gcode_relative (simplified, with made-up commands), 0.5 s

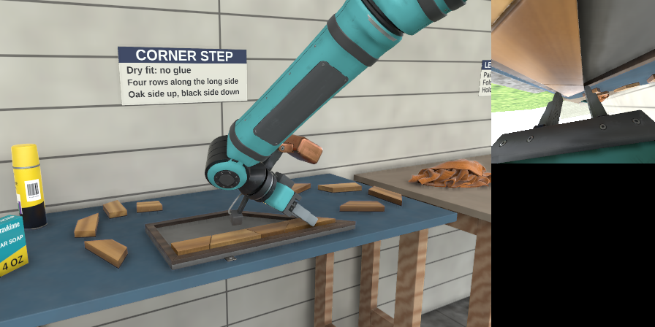R 487 205 36, 26 -74 -61, 94 33 0, 42. Camera -312 429 325, 97 -12 -20, -12 -99 -1

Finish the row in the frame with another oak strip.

G91 G1 X-0.5 Y0.0 Z-0.1 A0.0 B0.0 C0.0 S57.8
